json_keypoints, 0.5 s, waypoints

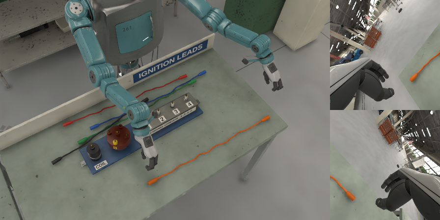R 716 -289 209, 5 -24 -97, 100 -4 6, 30, tips 15 24 124, 21 70 125, 4 69 125. L 699 411 210, 7 24 -97, -100 3 -7, 30, tips 15 -25 124, 21 -70 125, 4 -69 125. Base. Camera 1173 -521 1390, -45 30 -84, 54 84 2
{"right": {"points": [709.6, -259.8, 325.4, 690.8, -288.1, 207.6, 740.5, -290.1, 210.7], "thumb": [14.9, 24.5, 124.1], "index": [21.0, 69.5, 125.1], "middle": [3.9, 69.1, 124.7]}, "left": {"points": [690.5, 381.6, 325.9, 674.1, 411.3, 208.1, 723.8, 409.8, 211.4], "thumb": [14.6, -24.7, 124.2], "index": [21.0, -69.6, 124.7], "middle": [3.9, -69.3, 124.8]}, "base": [0.0, 0.0, 0.000]}

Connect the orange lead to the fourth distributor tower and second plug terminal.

{"right": {"points": [708.7, -259.9, 207.6, 689.9, -288.2, 89.8, 739.9, -290.3, 93.0], "thumb": [14.8, 24.7, 124.1]}, "left": {"points": [689.7, 381.0, 208.5, 673.3, 410.7, 90.7, 723.2, 409.1, 94.0], "thumb": [14.8, -24.4, 124.2]}, "base": [-0.1, -0.2, 0.000]}
